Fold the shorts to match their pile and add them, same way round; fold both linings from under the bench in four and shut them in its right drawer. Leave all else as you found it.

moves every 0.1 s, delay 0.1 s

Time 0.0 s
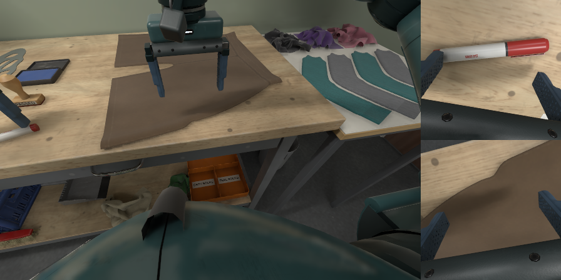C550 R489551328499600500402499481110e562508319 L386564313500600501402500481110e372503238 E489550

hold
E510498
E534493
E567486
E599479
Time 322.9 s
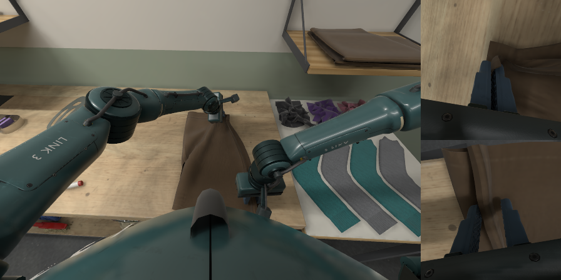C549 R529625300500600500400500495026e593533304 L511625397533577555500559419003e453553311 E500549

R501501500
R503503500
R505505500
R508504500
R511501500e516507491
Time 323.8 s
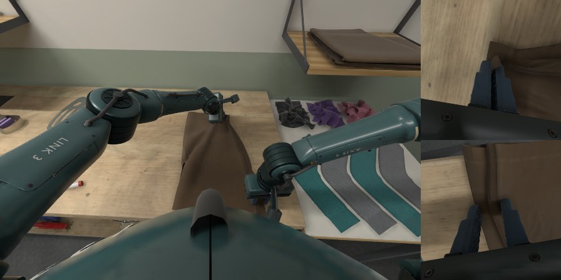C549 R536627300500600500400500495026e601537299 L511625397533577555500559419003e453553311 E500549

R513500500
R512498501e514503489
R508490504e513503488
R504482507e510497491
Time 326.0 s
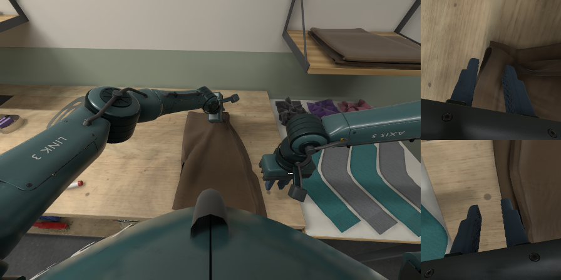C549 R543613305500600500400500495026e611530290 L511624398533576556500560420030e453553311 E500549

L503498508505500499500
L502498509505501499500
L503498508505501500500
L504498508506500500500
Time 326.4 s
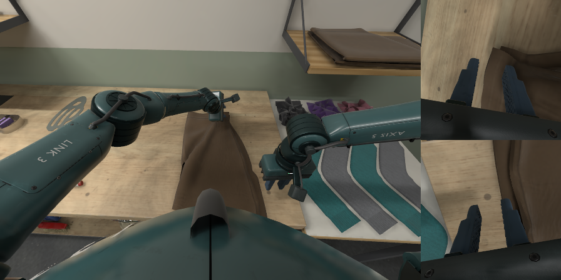C549 R543613305500600500400500495026e611530290 L513624401534571561500565424030e455555310 E500549

L502494506503500500500
L499489503499500500500
L498485501497500500500
L498485500496499500500
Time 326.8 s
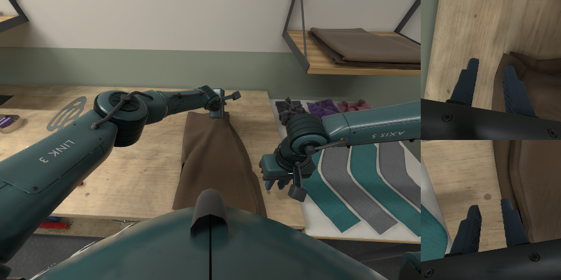C549 R543613305500600500400500495026e611530290 L513619403534571562500566425030e455553311 E500549

L498485500496499501500
L499485499496500501490
L491488492494499502500
L479491481491497504500
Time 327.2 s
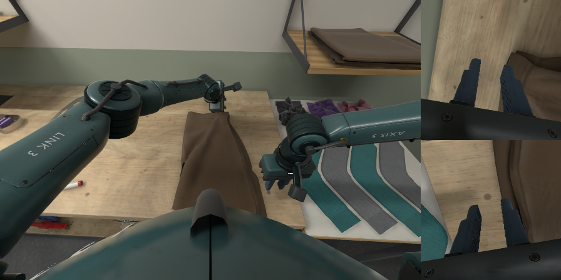C549 R543613305500600500400500495026e611530290 L512614402533575558500561421021e454550312 E500549

L470493474489497506500e468469506
L469494471488497506500e470470503
L470494471488497506500e473474500
L471494471488497506500
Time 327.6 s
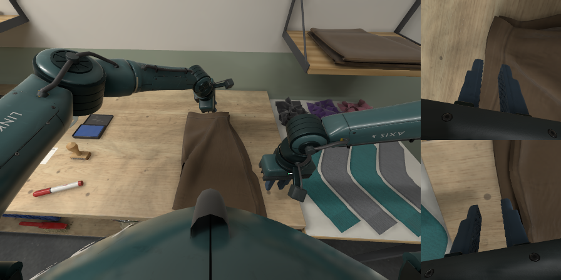C549 R543613305500600500400500495026e611531290 L499610389523586545499546411020e439535314 E500549

L470493471487497506500
L471493471487497506494
L473498471487498506500
L475505470486498506500
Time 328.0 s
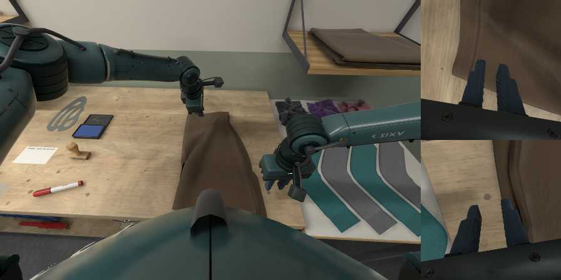C549 R543613305500600500400500495026e611531290 L487608377514595529499529404014e429529312 E500549

L477510471486499506500
L478510471486499507500e493497498
L477510471486499507500e494499499
L478509472486499506500e493502499
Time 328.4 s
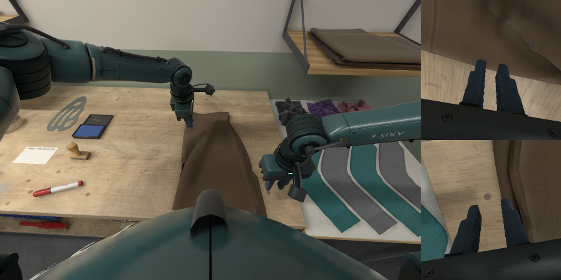C549 R543613305500600500400500495026e611531290 L478612366505599512499512401014e426528312 E500549

L484507480489499504500e496501499
L493503491e500499500
hold
hold
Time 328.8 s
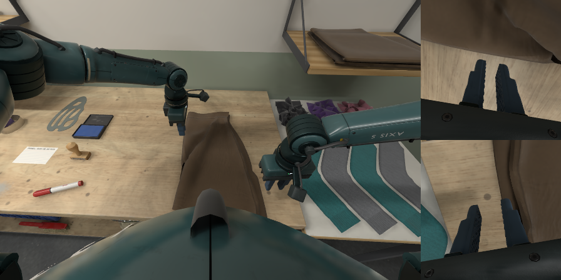C549 R543613305500600500400500495026e611531290 L473614359500600500500500400014e424528311 E500549

R485500510503495502529 L502504501
R470500520505490504500 L503508500
R464501523506489504500 L503511500
R463501523507489505500 L503510501
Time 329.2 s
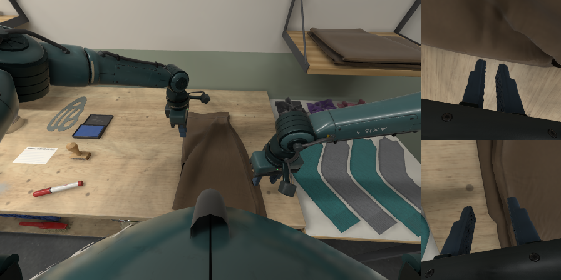C549 R533613312496600506401497483050e604531296 L474617359500600500500500400014e425530312 E500549

R464500522507488505500 L504510500
R464500522507488505500 L504510500
R464500523507488505500e475500515 L504510500
R465501521507488504500 L503510500
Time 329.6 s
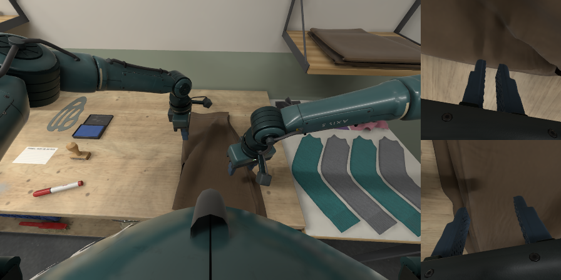C549 R519614320488598513406493468055e596533302 L475621359500600500500500400014e427532312 E500549

R471507515506487502500 L502510500
R478515508504486499500 L501510500
R482519505503486498500 L501509500
R482520505502486498500 L500509500
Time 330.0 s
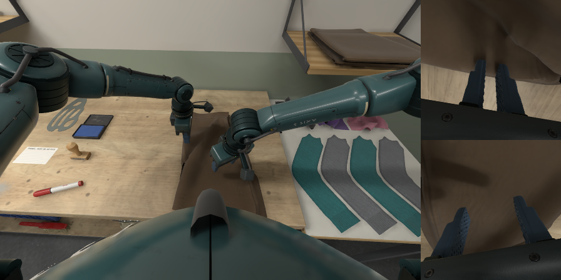C549 R507619327484597518415496447055e583536309 L476625359500600500500500400014e428536313 E500549

R482519505502485498500 L500509500
R483517504502486498500 L500509500
R490512502502492498500 L501508500
R498508500 L500505500
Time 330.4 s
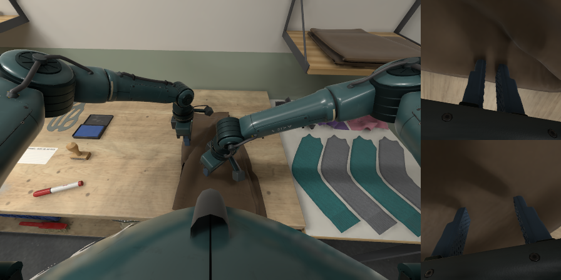C549 R500626328484597517427500432055e575540311 L476629359500600500500500400014e429538313 E500549

R502505499 L500504499
R502504499500500501500 L500504500
R501504499 L500505500
R501504499 L500505500
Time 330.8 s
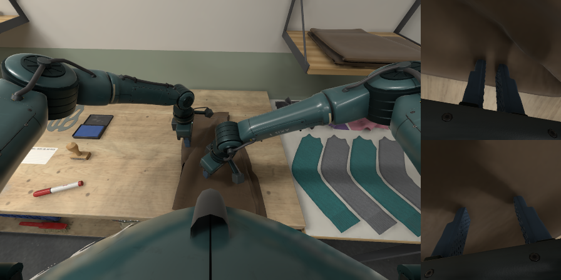C549 R501628328483597517427500432055e576541311 L476631359500600500500500400014e430540313 E500549

hold
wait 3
R500501500 L500504500
R501501499 L500505500
R504501496
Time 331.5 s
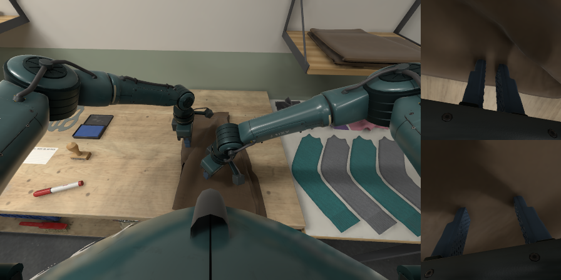C549 R501629328483597518427500432055e576542311 L476631359500600500500500400014e430540313 E500549

R507501493
R509500491
R510500490
R510500490
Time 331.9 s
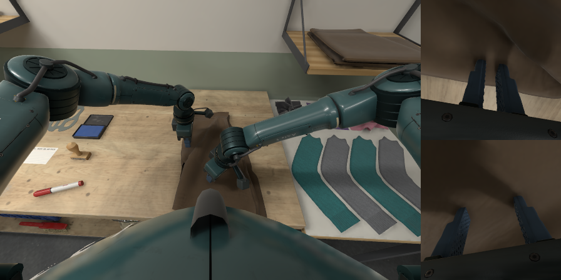C549 R505629324483597518427500432055e579541310 L476631359500600500500500400014e430540313 E500549

R510501491
R509501491
R509500491
hold
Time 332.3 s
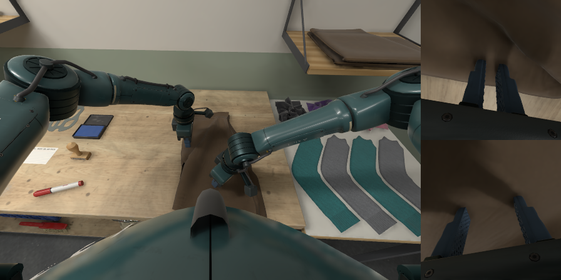C549 R509629319483597518427500432055e583541309 L476631359500600500500500400014e430540313 E500549

R502500499
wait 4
R499501501
R500501502
R500501502
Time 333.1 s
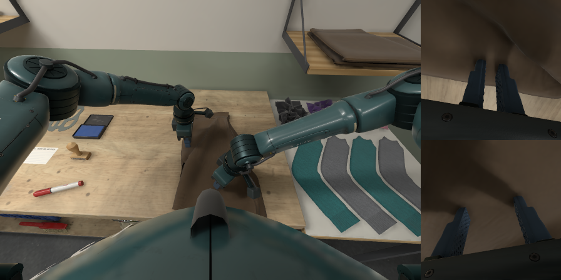C549 R509629319483597518427500432055e584541309 L476631359500600500500500400014e430540313 E500549

hold
hold
hold
R500502500
R500503500
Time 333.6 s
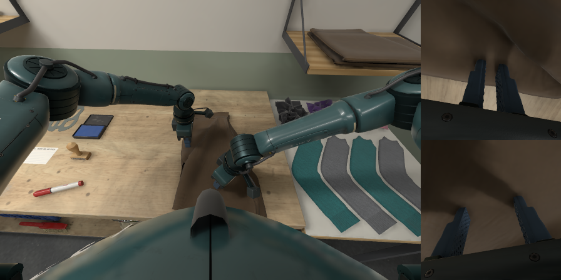C549 R509629319483597518427500432055e584541309 L476631359500600500500500400014e430540313 E500549

R503502497
R506501494
R509501492
R509501492
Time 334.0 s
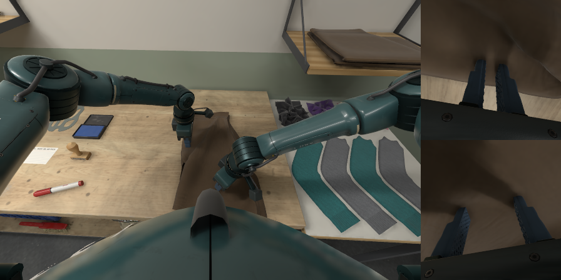C549 R511630317483597518427500432055e586541308 L476631359500600500500500400014e430540313 E500549

R508501492
R508501492
R508501492
R507501492
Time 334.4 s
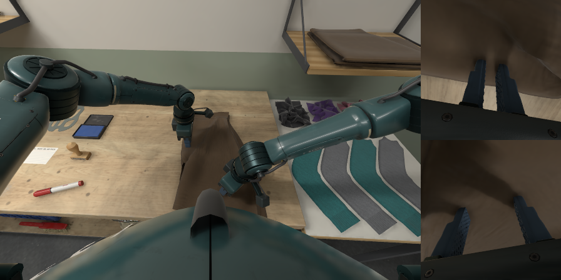C549 R515630313483597518427500432055e589542306 L476631359500600500500500400014e430540313 E500549

R505501495
hold
hold
hold
R502491502498506501500 L499494499500505500500
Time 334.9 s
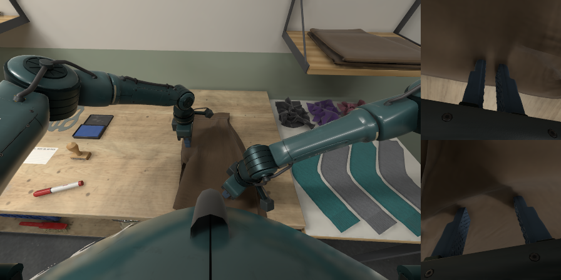C549 R516630312483597518427500432055e591542305 L476631359500600500500500400014e430540313 E500549

R505482503497512502500 L498484499500510500500
R506477503498514502500 L498477499500512500500
R506478503498514502510 L498476498500512500536
R505485505498514501500 L498484497500514500500e495488499
